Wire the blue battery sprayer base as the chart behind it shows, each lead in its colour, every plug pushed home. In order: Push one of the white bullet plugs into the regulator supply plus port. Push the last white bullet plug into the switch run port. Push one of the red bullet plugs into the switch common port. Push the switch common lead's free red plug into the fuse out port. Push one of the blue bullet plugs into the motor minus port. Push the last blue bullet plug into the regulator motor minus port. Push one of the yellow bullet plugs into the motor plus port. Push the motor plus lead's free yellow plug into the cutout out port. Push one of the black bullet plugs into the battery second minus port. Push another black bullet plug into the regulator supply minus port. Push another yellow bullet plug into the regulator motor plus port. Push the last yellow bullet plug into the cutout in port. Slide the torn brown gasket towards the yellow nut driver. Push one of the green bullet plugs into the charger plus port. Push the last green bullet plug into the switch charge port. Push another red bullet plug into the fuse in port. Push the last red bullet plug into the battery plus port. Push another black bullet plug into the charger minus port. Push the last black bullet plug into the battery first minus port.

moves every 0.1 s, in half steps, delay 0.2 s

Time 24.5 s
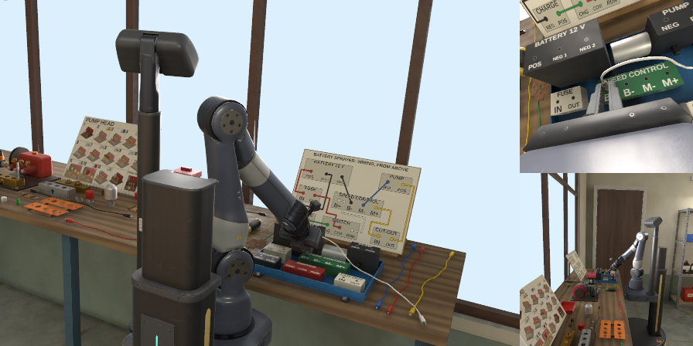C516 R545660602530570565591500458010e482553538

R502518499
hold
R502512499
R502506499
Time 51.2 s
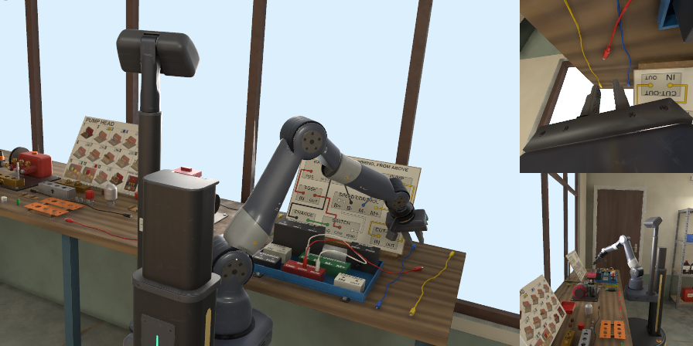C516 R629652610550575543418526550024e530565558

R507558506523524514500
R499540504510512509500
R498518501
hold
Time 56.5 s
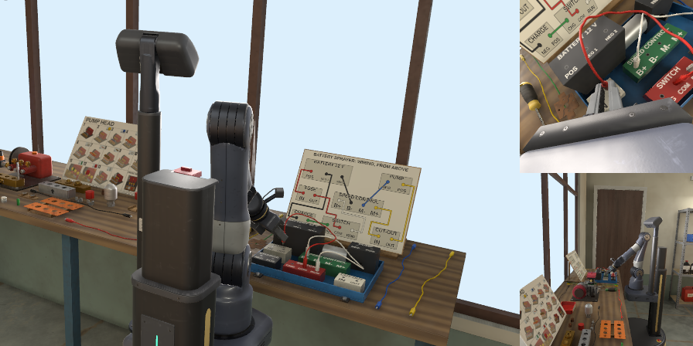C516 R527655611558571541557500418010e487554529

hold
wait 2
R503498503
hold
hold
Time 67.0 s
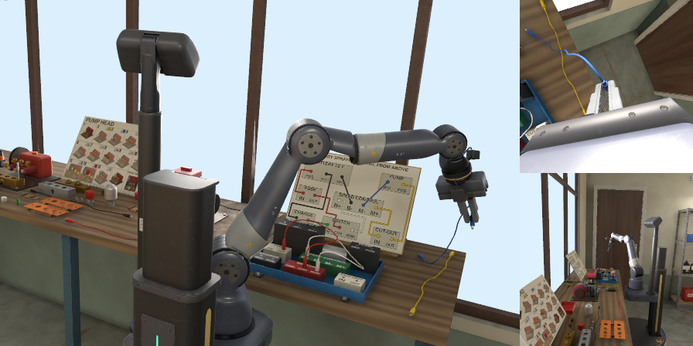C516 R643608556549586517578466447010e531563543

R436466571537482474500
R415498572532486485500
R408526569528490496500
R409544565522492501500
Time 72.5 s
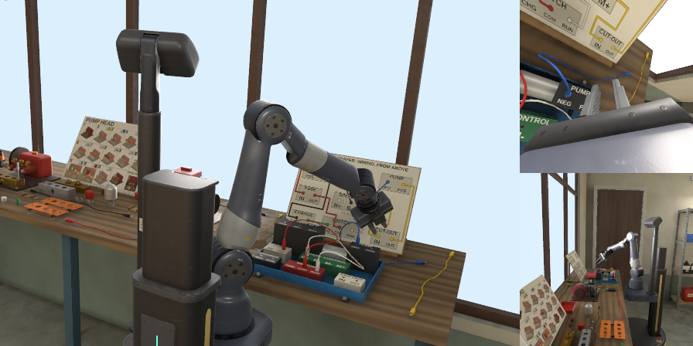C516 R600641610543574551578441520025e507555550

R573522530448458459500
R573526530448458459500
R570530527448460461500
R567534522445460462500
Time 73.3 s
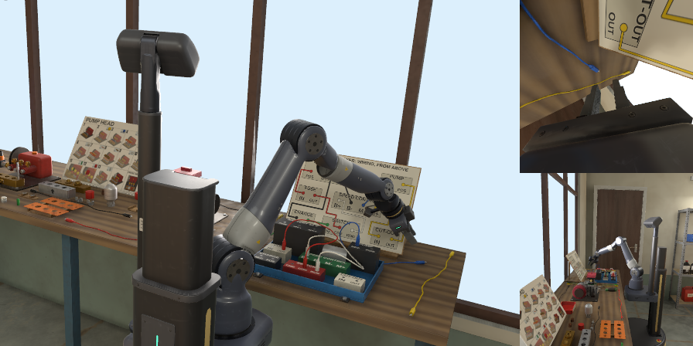C516 R632654623563573524504466594025e531568569

R520550494466476486500
R510538494479486493500
R503522495490494498500
R499508498
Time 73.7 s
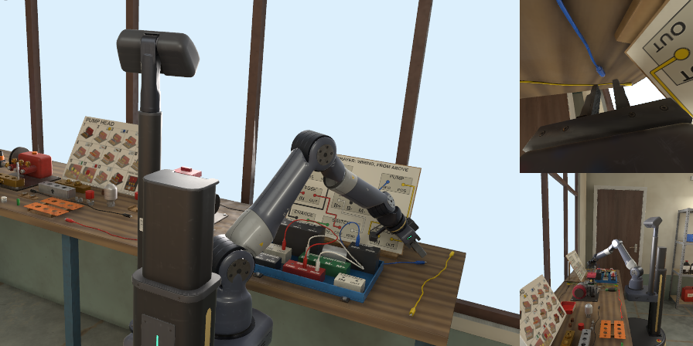C516 R639666623569570517477499597025e540577575

hold
hold
hold
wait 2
R499498498
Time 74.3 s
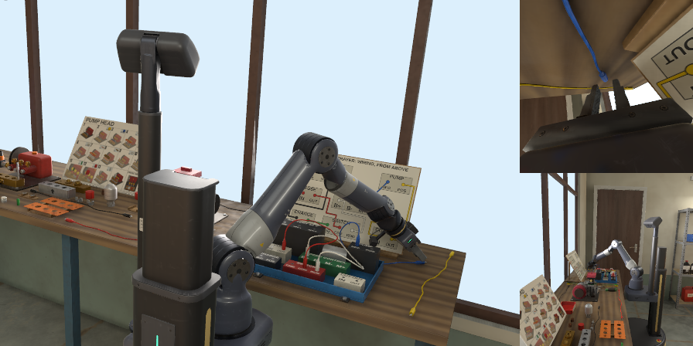C516 R639667623569570516477500597025e541578576

hold
R500498498
R500498498
hold
R499502498
R498512500500502500500
R498518500
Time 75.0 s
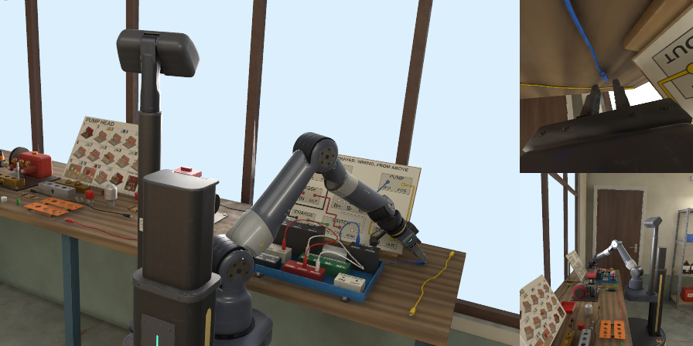C516 R639667623569570516477500597025e541577576

R498514500
R499510498
R499508498
R498508500
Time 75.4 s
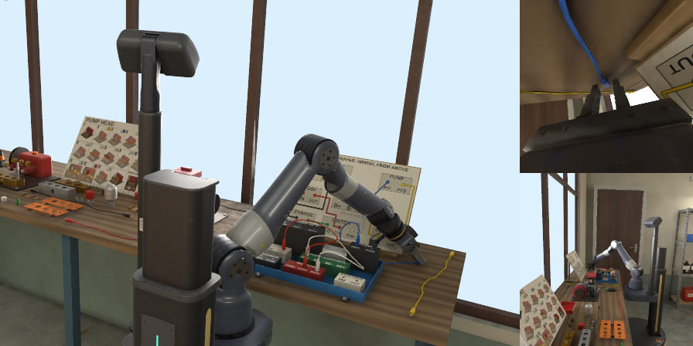C516 R639671623569571516478500598025e542579577

R498506500
R498504500
hold
hold
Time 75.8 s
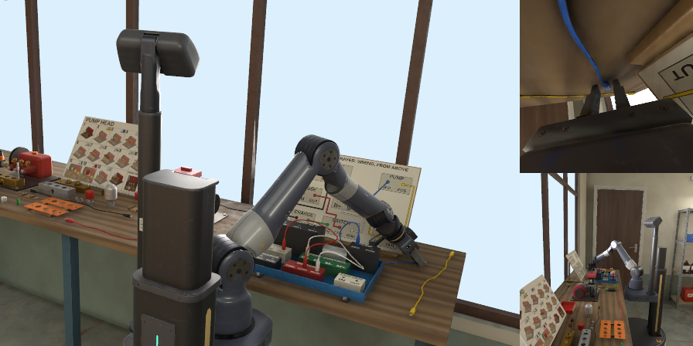C516 R639672623569570516478500598025e542579577

hold
R498504500500500502474
hold
hold
hold
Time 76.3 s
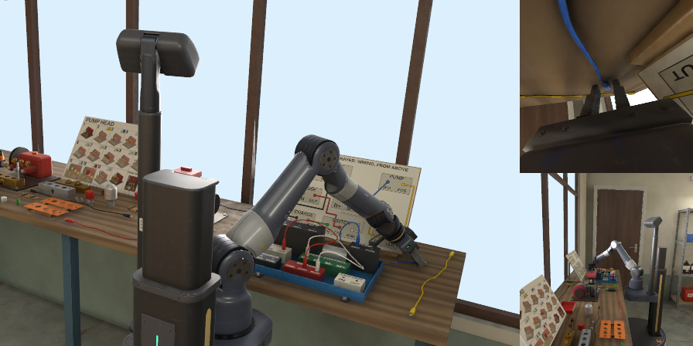C516 R639672623569570515478500598025e542579577

R500504502
hold
hold
hold
R494490499502502500500
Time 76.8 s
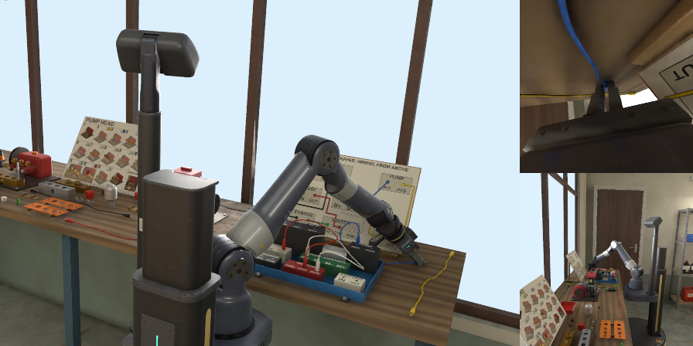C516 R639672623569571515478501598010e542579577

R486472497504504501500
R476442488511512505500
R464418479520524511500
R448410469526532519500
R436412464529534523500
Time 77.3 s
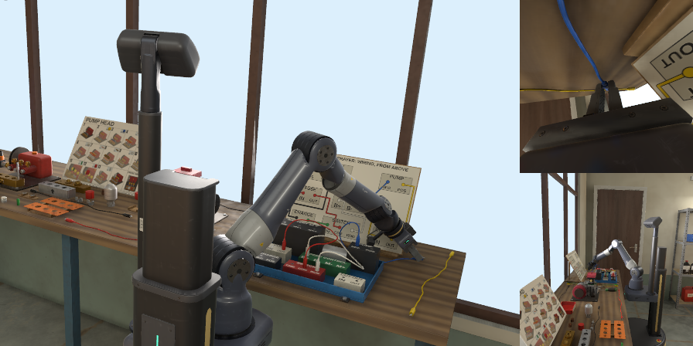C516 R636666622569571515482496598010e538575575

R427416460531532526500
R421422461532530528500
R416428464532528530500
R409432466534526531500
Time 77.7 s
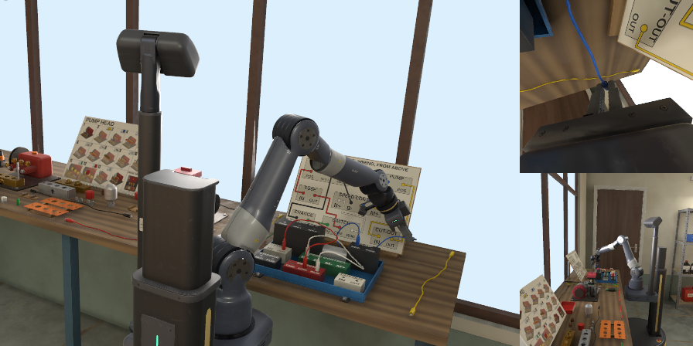C516 R623647614560578515509474596010e524563564

R403438467535524533500
R403446469535520535500
R400454470536518537500
R396462471539520542500
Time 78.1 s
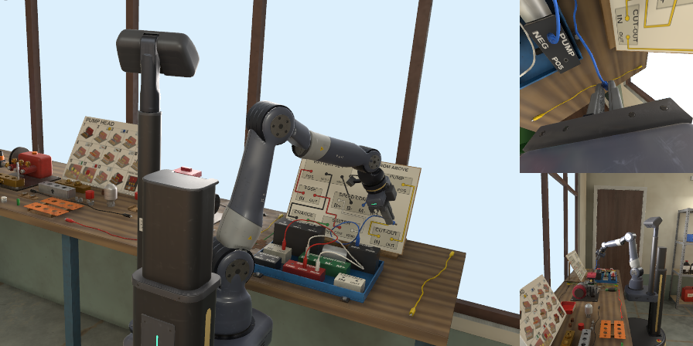C516 R603632607546585526536456582010e507555552

R395480473540520548500
R401502475541518553500
R413530475539520561500
R429558477532522563500
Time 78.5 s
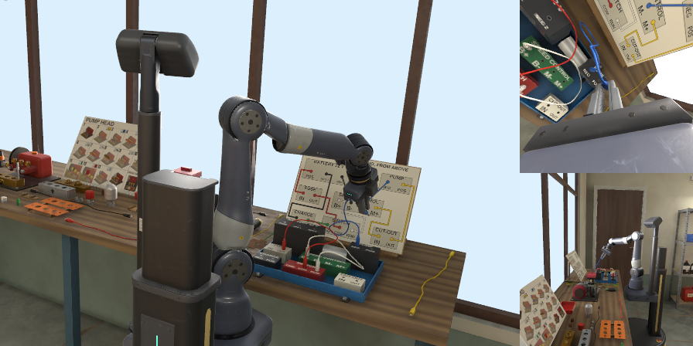C516 R581624600524586546562450561010e491553543

R452586478524520563500
R469600482517516559500
R484594490505510546500
R491582494498504534500
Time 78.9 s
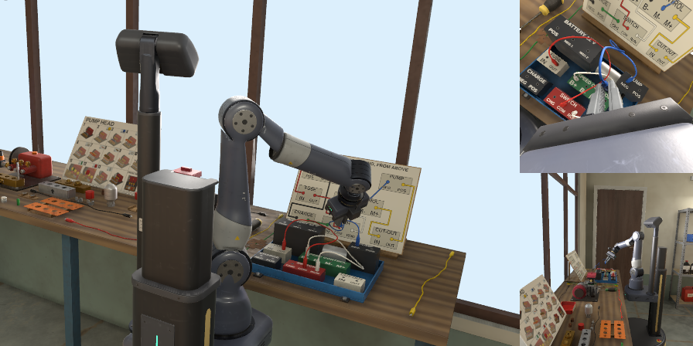C516 R564639595492575566590477537010e500553544

R496558499497500522500
R498534501499500512500
R498516501
hold
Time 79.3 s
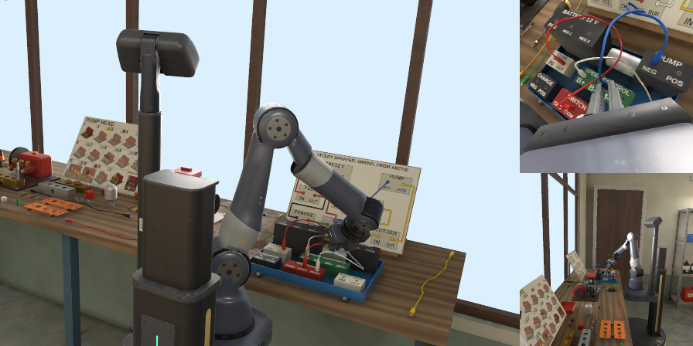C516 R562653594478571567594498534010e513556545

hold
hold
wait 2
R501500502
hold
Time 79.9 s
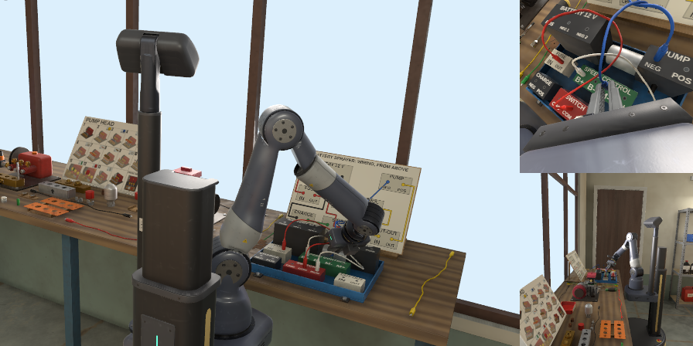C516 R562656594476571567594500534010e515557546

hold
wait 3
R498506500
R498512501
R498514501
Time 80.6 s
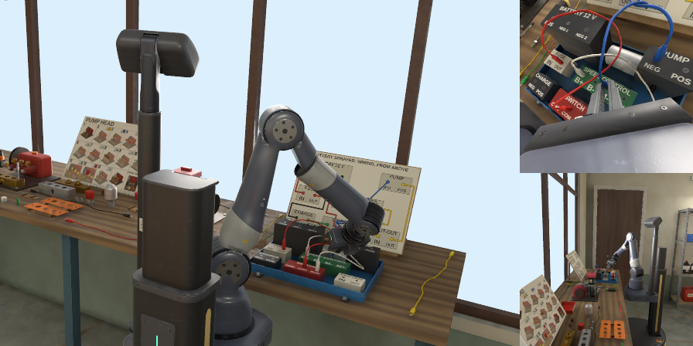C516 R562656595476571567594500534010e516557546

R498516501
R500518500
R500520500
R500522500
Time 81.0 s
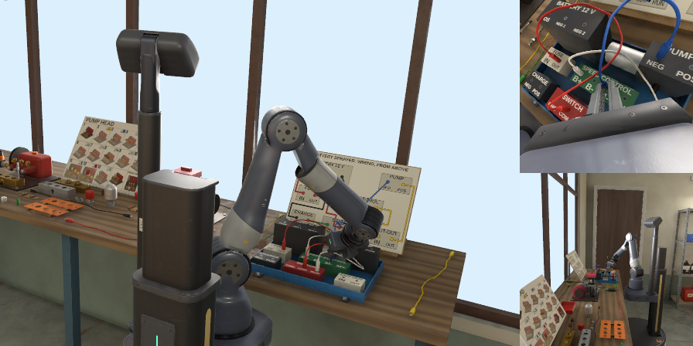C516 R562659595476571567594500534010e517558546

R500524502
hold
hold
R500512502
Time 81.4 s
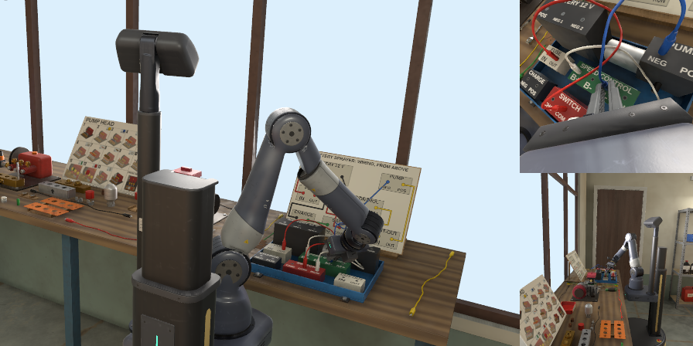C516 R562661595476569568594499534010e520558546

R500506502
R500504502
hold
hold
R500500500500500500500
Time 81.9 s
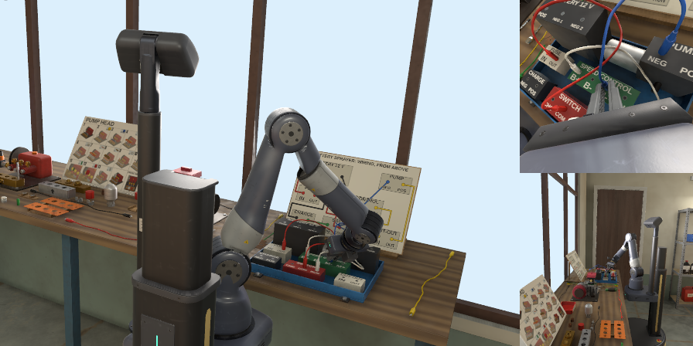C516 R562661595476570567594500534010e519558546

hold
hold
hold
R500500500500500500515
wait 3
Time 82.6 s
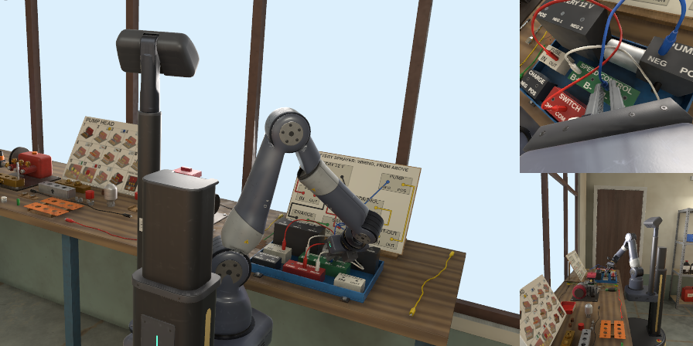C516 R562661595476570567594500534018e519558546

R501496496498500500500
R505484487494500499500
R508466473487500495500
R514442458470500489500
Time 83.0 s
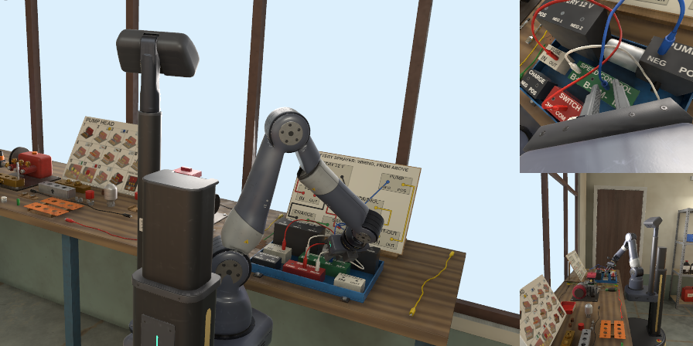C516 R562660594476571566594500534025e519558546

R515420452455500483500
R515402454443500480500
R517394463443506480500
R525396481461520483500
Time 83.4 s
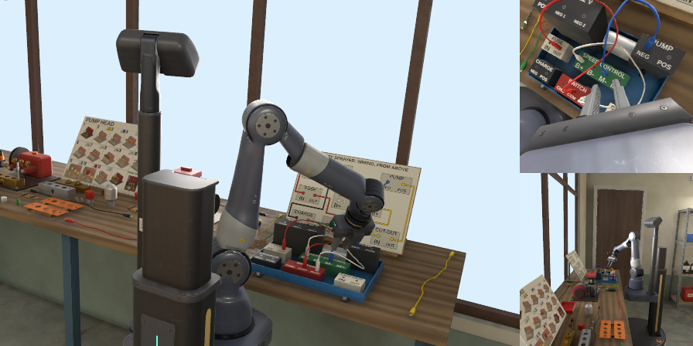C516 R565646585484588546594500534025e505554545

R536412502482536490500
R552448523502558500500
R567480538514574510500
R572496544517578514500
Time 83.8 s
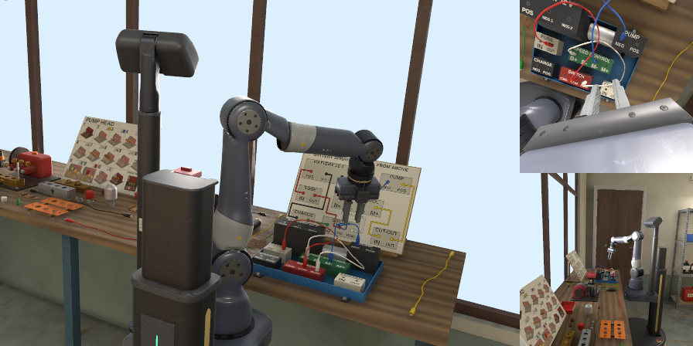C516 R572625583500597525599496513025e493553543

R573500546519576517500
R575504547521576517500
R578508545522576522500
R576510545523576524500
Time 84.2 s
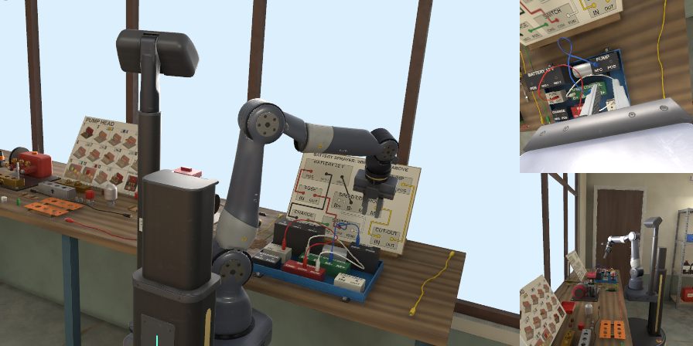C516 R590624594508593536586512450025e507555548

R576514545523574524500
R578516545523574526500
R576516545525570526500
R576518545526570529500
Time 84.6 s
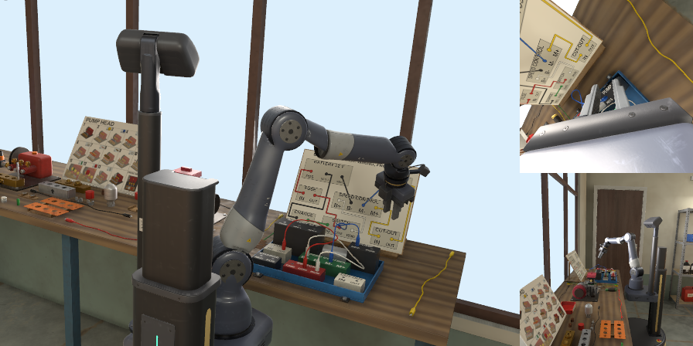C516 R605627603513589544549533419025e517558551

R576520545528570531500
R576522545528570531500
R576524543530568532500
R574528542531566534500
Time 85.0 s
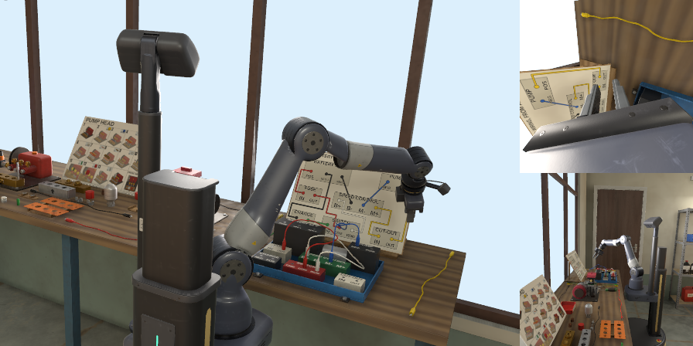C516 R625632614520583553485556418025e535567557

R574530542533566534500
R572532544533564534500
R572534544534562537500
R572538544536562539500
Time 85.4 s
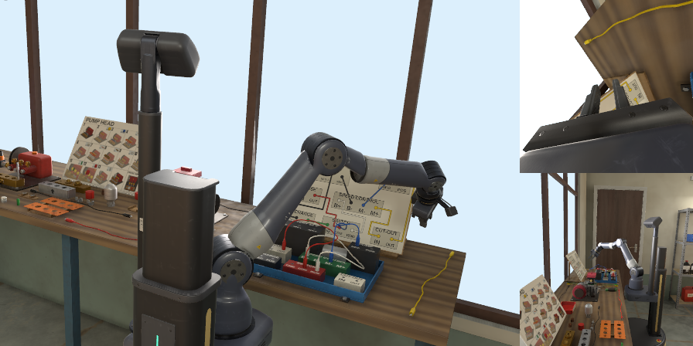C516 R639637623526576559441561447025e544574560

R570540543536560539500
R568544543538558538500
R566550544540556538500
R564556544540554538500
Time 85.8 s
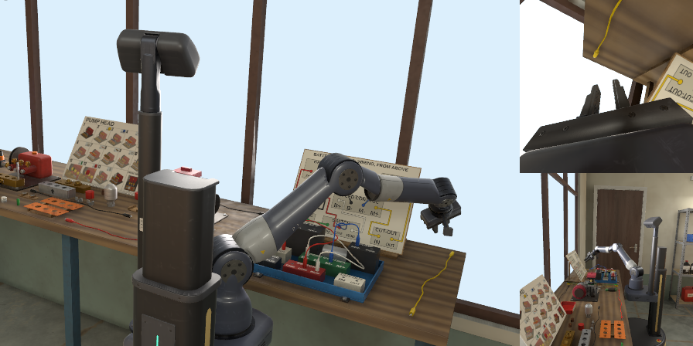C516 R655646633533569565411545497025e556588566

R556558540539548536500
R546558531534538531500
R533554524525528524500
R517538514513516513500
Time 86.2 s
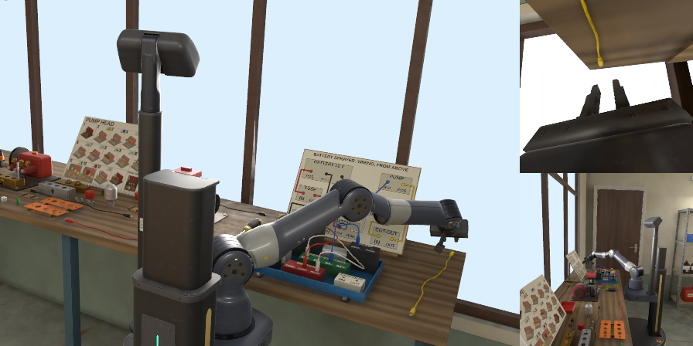C516 R668659642540560569410513541025e566607571

R505522505505506505500
R500508500502502500500
hold
hold
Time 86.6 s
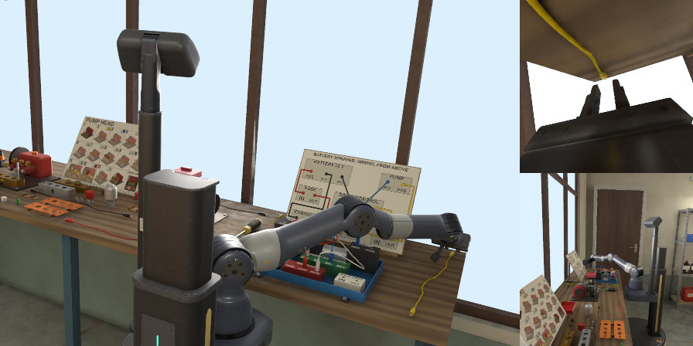C516 R672667645541558570414500551025e570619573

R498498500500500500500
hold
hold
hold
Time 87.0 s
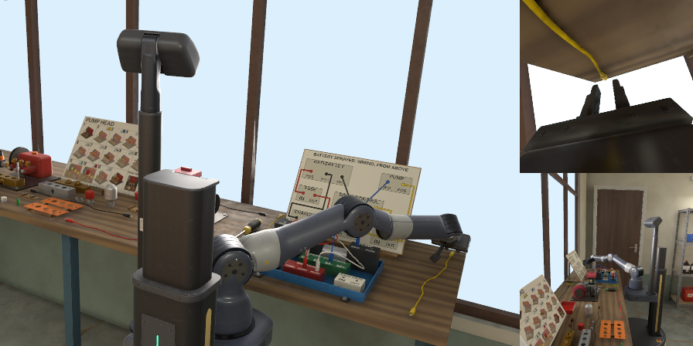C516 R672667645542557570414500551025e570619573

hold
R497494497
hold
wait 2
R499510498
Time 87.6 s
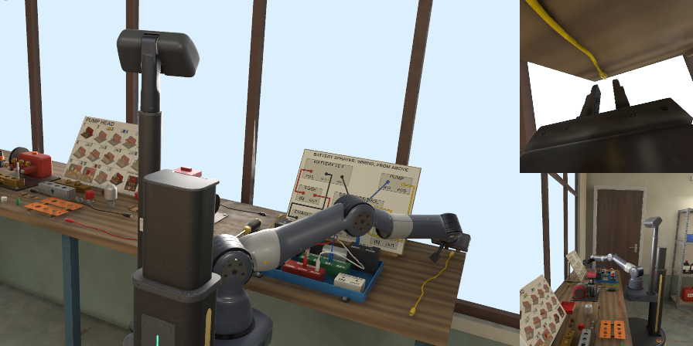C516 R672667645542557570414500551025e570618573

R497518497
R497516497500502500500
R498508500
R498506500500500500500
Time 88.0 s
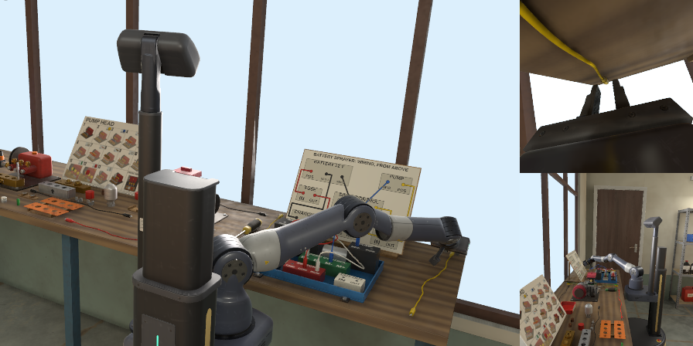C516 R672670644542558570414500551025e570619573

R498508500
R498504500
R498502500
R498504500
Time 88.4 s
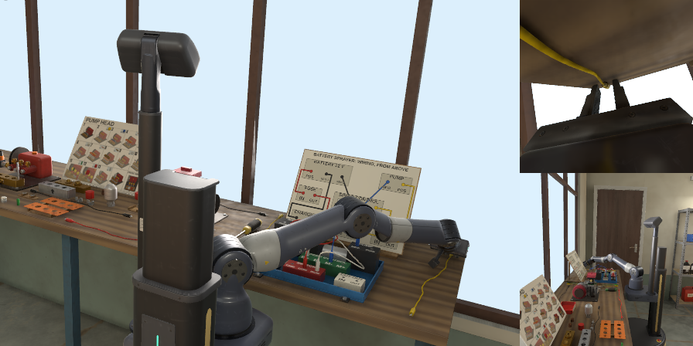C516 R672672644542557570414500551025e570620573

hold
hold
R498504500500500502475
hold
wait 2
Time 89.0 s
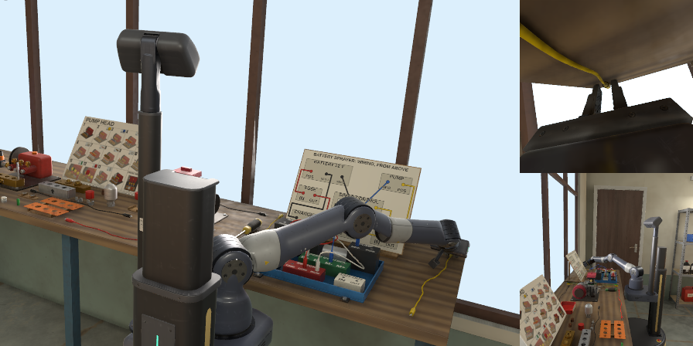C516 R672672644542557570414500552016e570620573

hold
hold
R496488501499498498500
R492468500497494493500
R484436496489484479500
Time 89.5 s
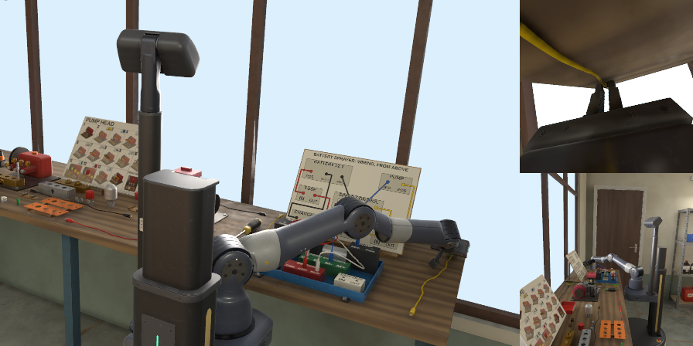C516 R672672644542557570414500552010e570620573

R475418494478472464500
R463414491468460453500
R451422489463454448500
R442432484461450448500
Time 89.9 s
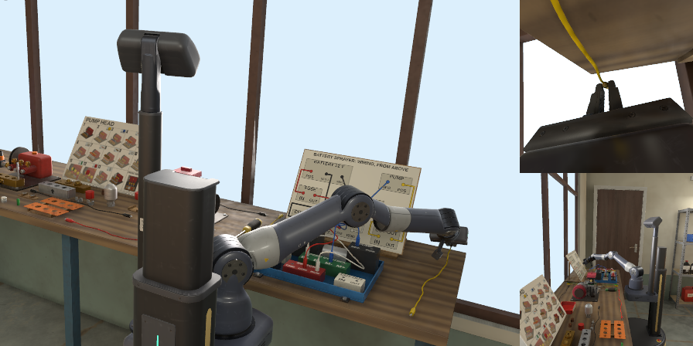C516 R668658644543557570410524535010e565605572

R437442481459448447500
R433448478459448445500
R431454478461448448500
R428460475461446450500
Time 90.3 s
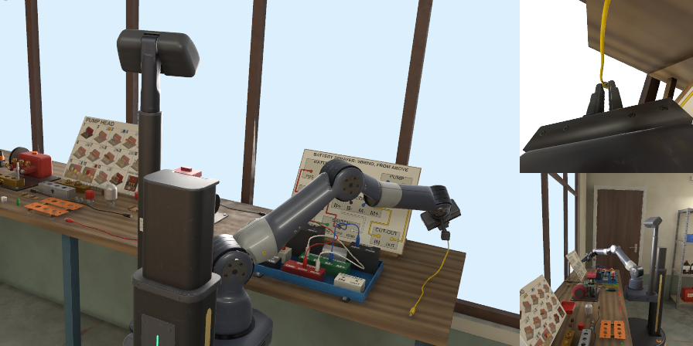C516 R657645640541560569420560495010e557591569

R425464470461444450500
R421468467461444450500
R422474465462444452500
R419480460462442452500
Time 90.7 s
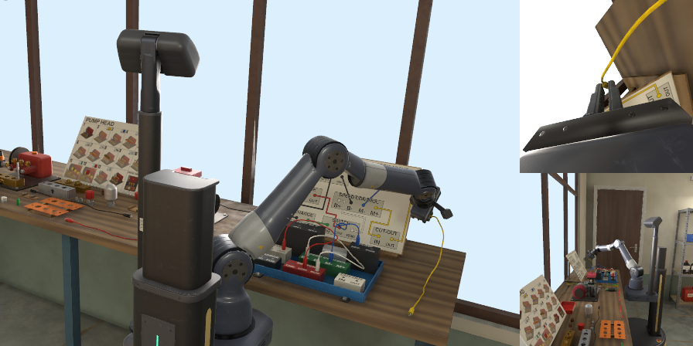C516 R642636635538565566460576449010e544576565

R420486456464444452500
R420490455463444454500
R419496452463442456500
R420502446465442457500
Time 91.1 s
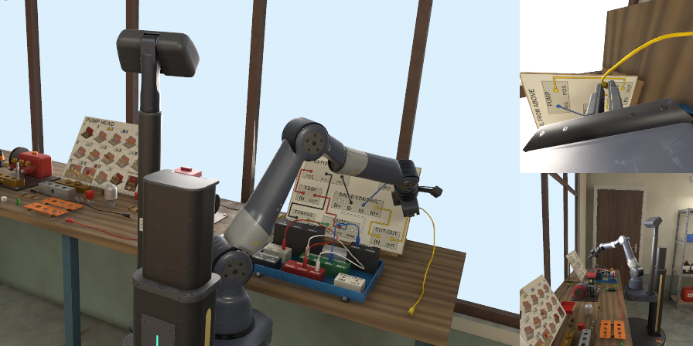C516 R624632626535569563515562423010e530564559

R421510442465442459500
R424520441466444463500
R428532440467446467500
R443544447471452475500
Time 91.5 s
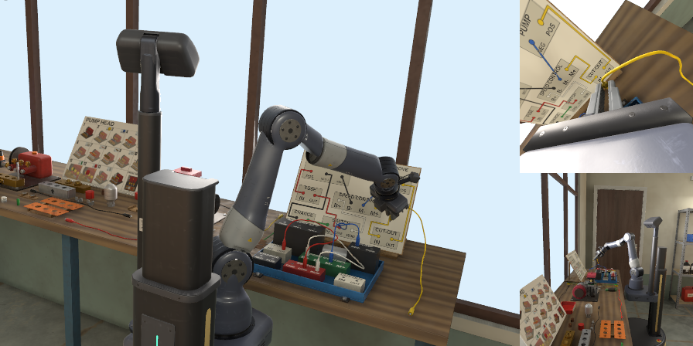C516 R606632615533574559564528429010e515557552

R460550462478464487500
R480544479486478497500
R496532493494490501500
R500518500496496501500
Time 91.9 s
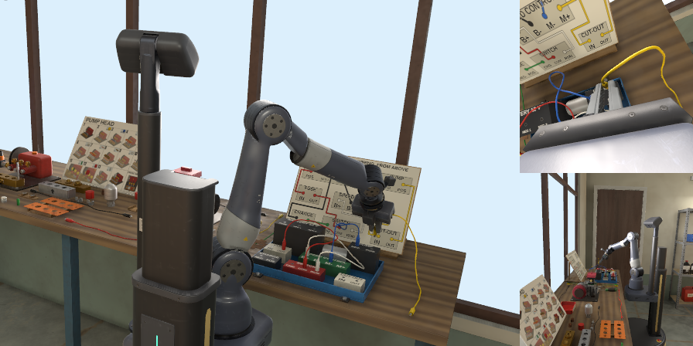C516 R593643603526581553589500455010e508555548

hold
hold
hold
hold
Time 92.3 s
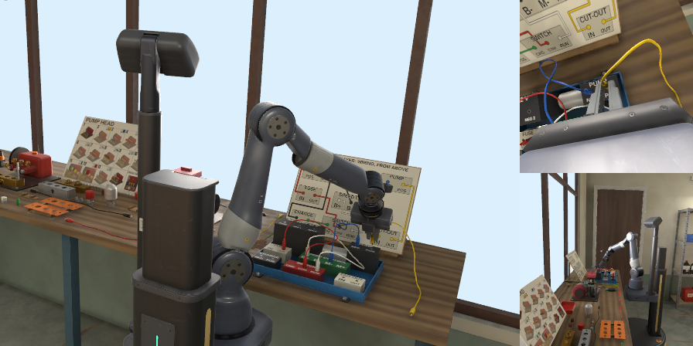C516 R593646603524582552591500458010e510556549

hold
R502502500
hold
hold
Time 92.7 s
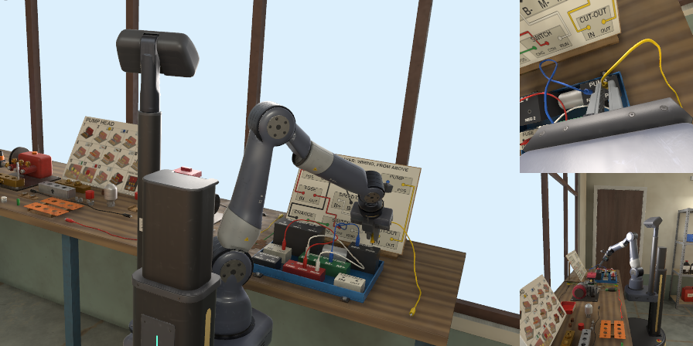C516 R593646603524582552591500458010e510556549

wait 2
R500506498
R500514498
R500516500
R498514500
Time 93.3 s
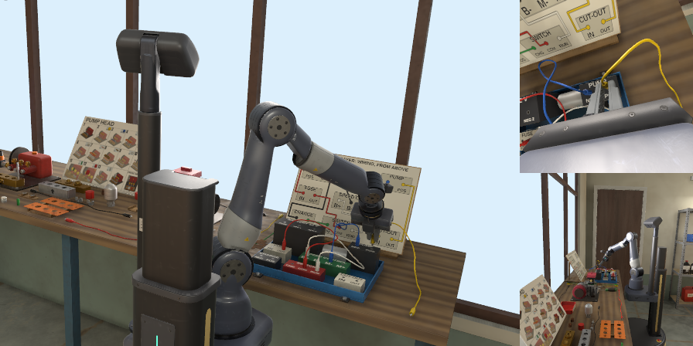C516 R593647603524582552591500458010e510556549

R498516500
R500522498
R500524498
R500528500
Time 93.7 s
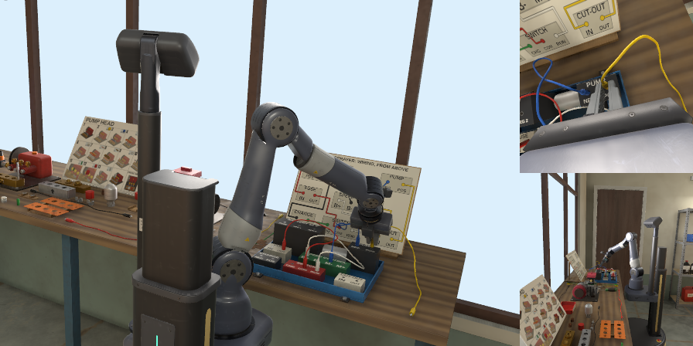C516 R593650603525582552591500458010e512556550

R500526500
hold
R500512500
R500506500
